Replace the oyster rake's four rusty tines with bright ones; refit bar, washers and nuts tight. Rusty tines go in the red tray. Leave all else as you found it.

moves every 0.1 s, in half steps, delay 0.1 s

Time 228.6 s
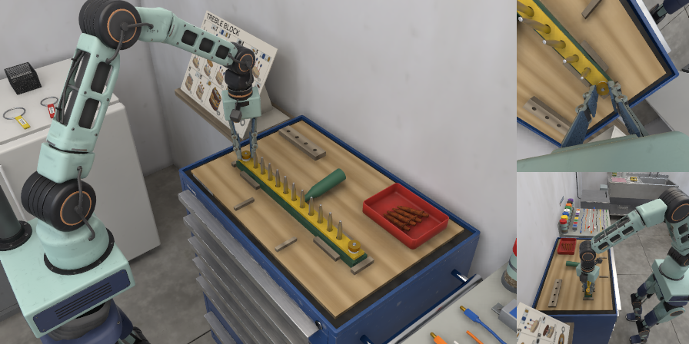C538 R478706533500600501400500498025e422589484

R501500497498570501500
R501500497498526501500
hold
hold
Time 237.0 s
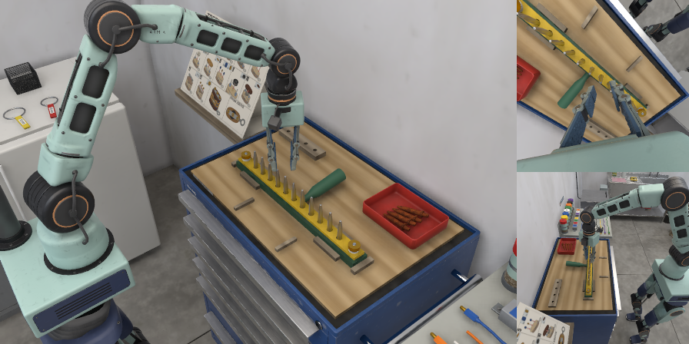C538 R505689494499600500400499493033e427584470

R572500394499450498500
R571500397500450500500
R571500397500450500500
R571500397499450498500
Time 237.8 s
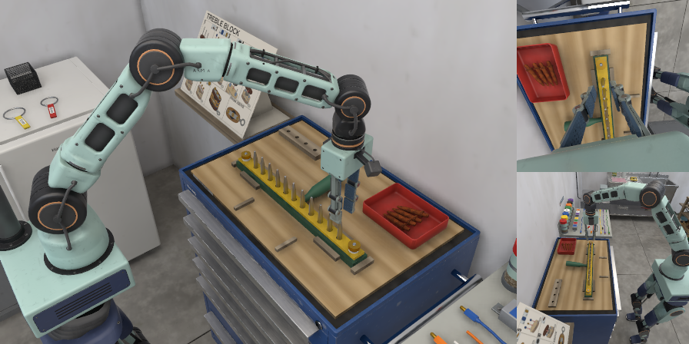C538 R535690450500600500431500427033e450594453

R523552466500462500500
R512548487499474498500
R503532496499486498500
R500514500499494498500
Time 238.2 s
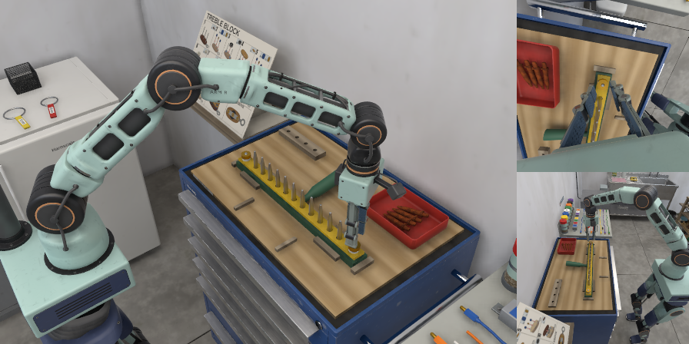C538 R540700444499600500451500413033e457601448

hold
hold
hold
R500512500
R500524500
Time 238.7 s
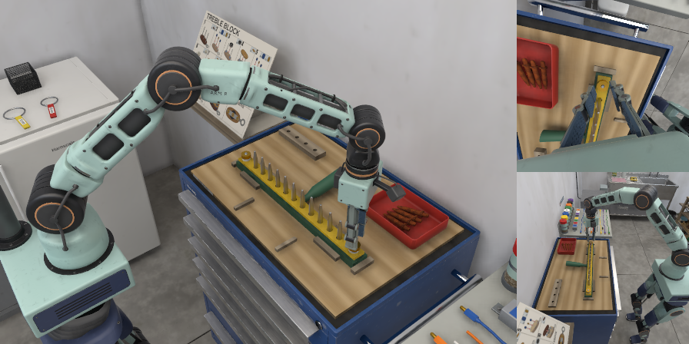C538 R540701444500600500452500412033e457601448

R501528502
R500522500
R500512500
hold
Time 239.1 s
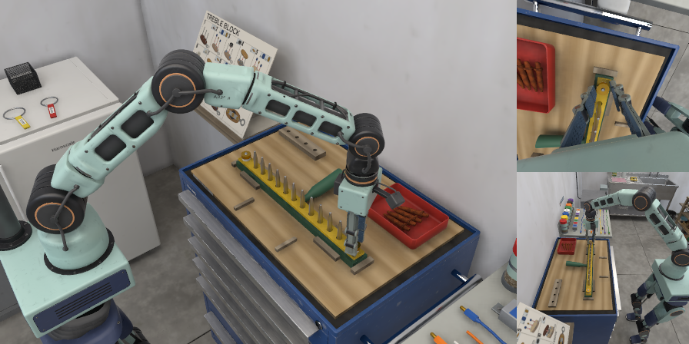C538 R540706444500600500452500412033e459603448

hold
R500500500500500500466
hold
hold
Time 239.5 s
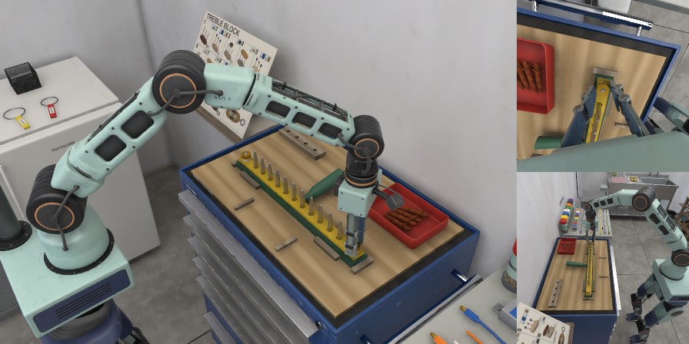C538 R540706444500600500452500412030e459603448

hold
hold
hold
hold
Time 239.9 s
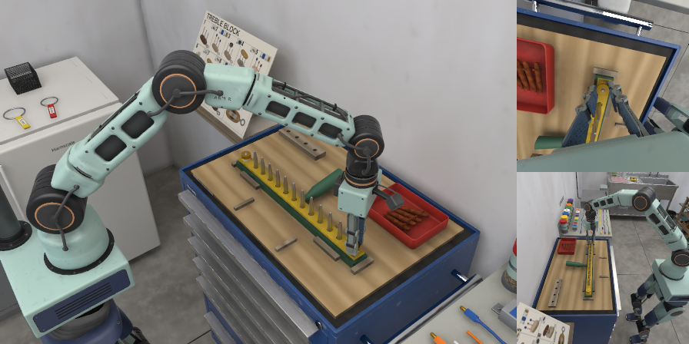C538 R540706444500600500452500412025e459603448

hold
R500500500500550500500
R498500501500600500500
R498500501500620500500
R500500500500622500500
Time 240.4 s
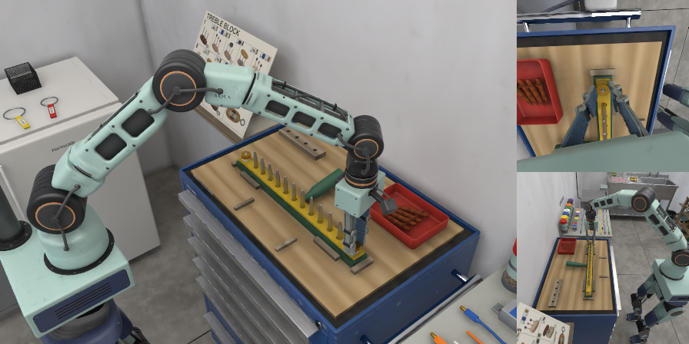C538 R540706444500600500425500434027e459603450

R502500499500622500500
R500500500501614502500
R500500500500574500500
R500500500498528501500
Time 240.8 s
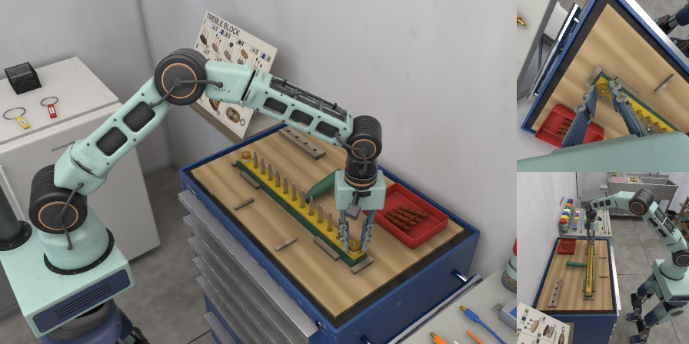C538 R540706444500600500402500521027e459605457

hold
R500500500500502500500
hold
R500500500500508500500
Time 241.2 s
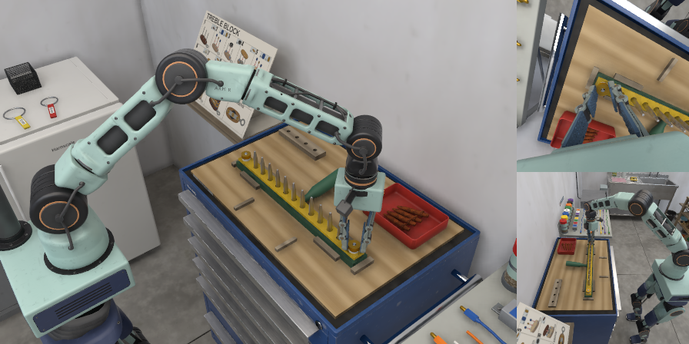C538 R540706444500600500404500527026e459605457

R500500500500544500500
R500500500500576500500
R500500500500558500500
hold
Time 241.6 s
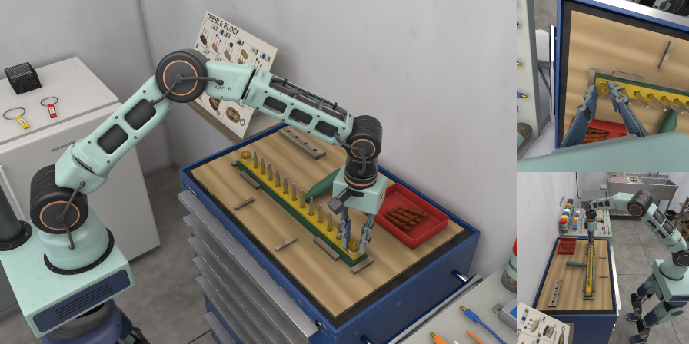C538 R540706444500600500418500557026e459606460

hold
hold
R502500499500506500510
R502500499500506500508
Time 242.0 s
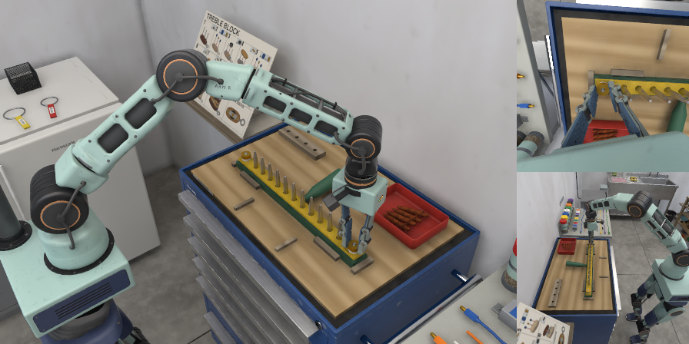C538 R540706444500600500420500560026e459606460

R500500500
hold
R500492500
R500478500
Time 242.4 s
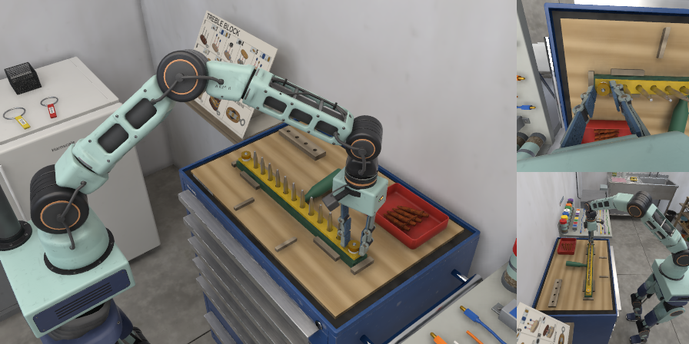C538 R540706444500600500421500562033e459606460

R496452497500496500500
R489424497500488500500
R470412490500468500540
R446418483498440501540
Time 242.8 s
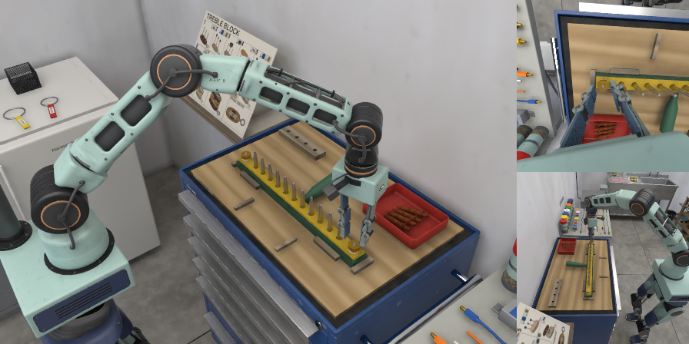C538 R539694443501600500417501556033e453599458

R425434476499418503540
R415450474501408502540
R421462473500414500532
R435470479500428500500
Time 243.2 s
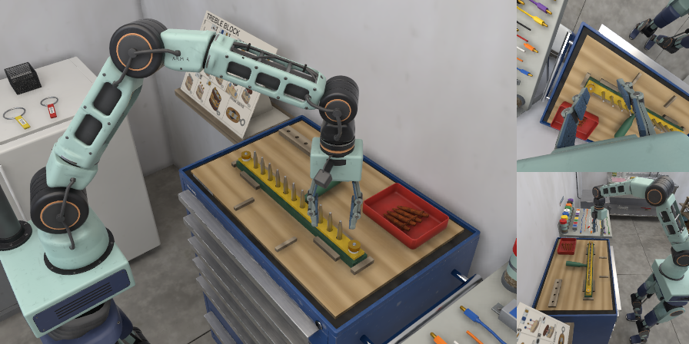C538 R522680438501600500400501499079e437584452

R452478486499446503500
R470486490499464503500
R484494495499482503500
hold
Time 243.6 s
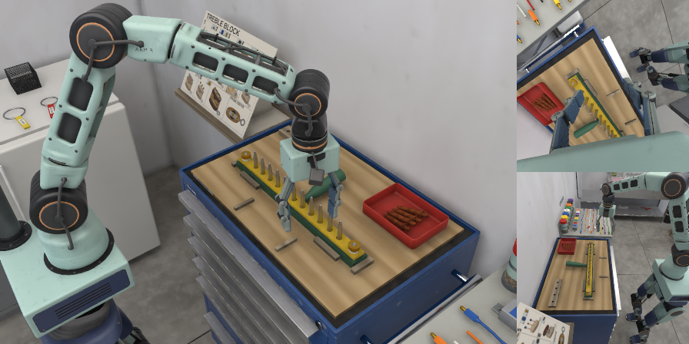C538 R513676435501600500407501464089e430580449

hold
R502500499500500500500
hold
hold
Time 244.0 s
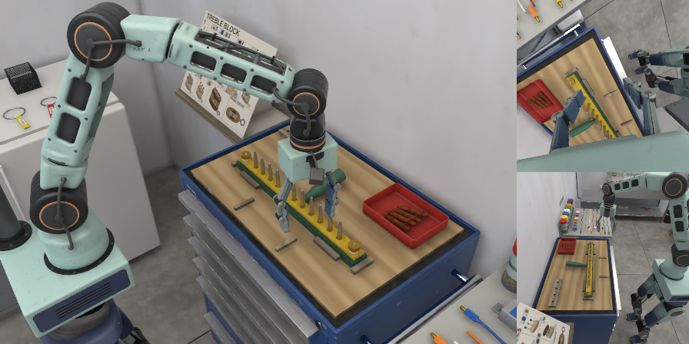C538 R513676435500600500407500463089e430580448

hold
hold
hold
hold
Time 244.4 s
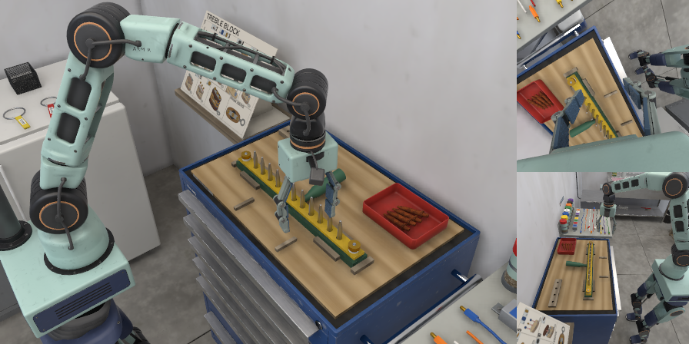C538 R513676435500600500407500463089e430580448

hold
hold
hold
hold
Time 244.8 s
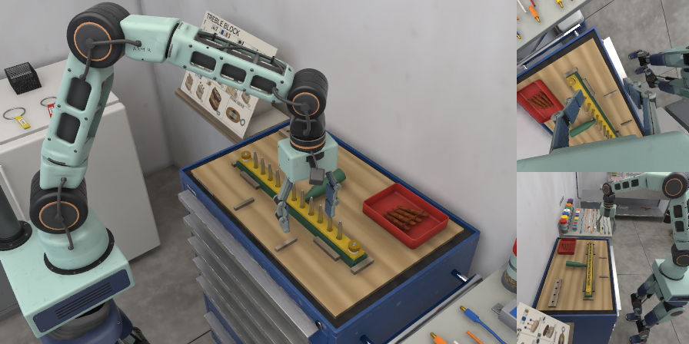C538 R513676435500600500407500463089e430580448

done
